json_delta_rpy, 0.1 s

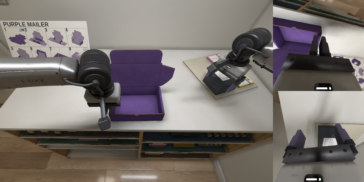R 594 -347 141, 0 1 -100, 86 52 0, 89. L 449 100 152, 0 0 -100, -3 100 0, 9. Base. Head 1 52. Camera 235 1 523, 61 1 -79, 2 -100 0

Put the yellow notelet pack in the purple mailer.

{"right": {"position": {"x": 4.4, "y": -10.4, "z": 0.5}, "rotation": {"roll": -0.2, "pitch": 0.1, "yaw": -3.8}}, "left": {"position": {"x": 0.0, "y": -0.1, "z": -0.4}, "grip": 0.08}}
